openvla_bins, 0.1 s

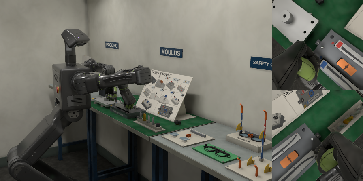R -53 107 2108, -22 70 68, 73 58 -36, 0, tips 21 44 80, 17 51 125, 6 44 75, -10 40 66, -22 39 60. L -138 77 2241, 25 91 -33, 16 -38 -91, 0, tips 21 -44 80, 17 -50 125, 6 -44 75, -10 -40 66, -22 -38 59. Base. Camera 600, -1 -98 -20

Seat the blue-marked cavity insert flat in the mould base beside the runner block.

127 128 128 135 129 118 0 128 128 128 128 128 128 128 128 128 128 128 128 128 128 128 128 128 128 135 130 118 0 128 128 128 128 128 128 128 128 128 128 128 128 128 128 128 128 128 128
